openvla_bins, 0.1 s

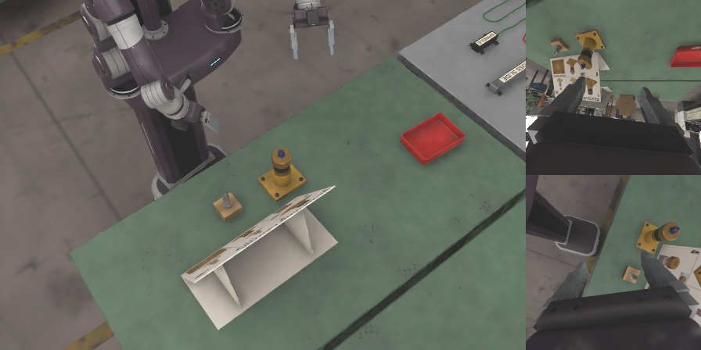R -172 -141 1424, 34 25 91, 90 19 -39, 94. L 145 -352 1487, 11 96 26, 99 -13 7, 94. Base. Camera 1379, -5 -54 -84

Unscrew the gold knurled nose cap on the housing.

129 128 128 128 127 128 255 129 128 128 128 127 128 255 140 143 127
